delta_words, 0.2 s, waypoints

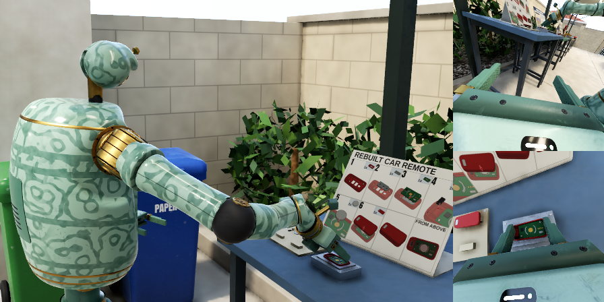R 309 543 1298, 64 68 35, 48 1 -88, 59. L -262 642 1755, 86 7 -50, -50 1 -87, 110. Base. Camera 1476, 0 20 98, 100 -1 0

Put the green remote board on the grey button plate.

R left 7 up 17 away 23 tipaway 0 close 40 L away 1 B500500500
